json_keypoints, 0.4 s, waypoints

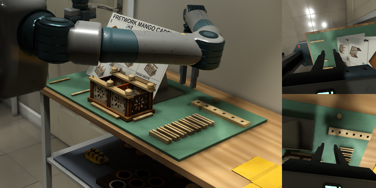R 669 -210 118, -1 0 -100, 0 -100 0, 42. L 516 265 165, 0 0 -100, 100 -1 0, 36. Camera -596 -1293 747, 64 67 -38, 74 -67 5
{"right": {"points": [670.9, -210.8, 237.9, 669.2, -179.6, 118.0, 669.4, -241.3, 117.8]}, "left": {"points": [515.8, 265.0, 284.9, 544.1, 264.3, 165.0, 488.2, 264.7, 164.9]}}

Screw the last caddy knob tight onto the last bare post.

{"right": {"points": [779.1, -234.0, 198.9, 764.0, -207.5, 78.8, 794.7, -261.0, 79.0]}, "left": {"points": [515.7, 265.6, 284.8, 543.9, 264.9, 164.8, 488.1, 265.3, 164.7]}}
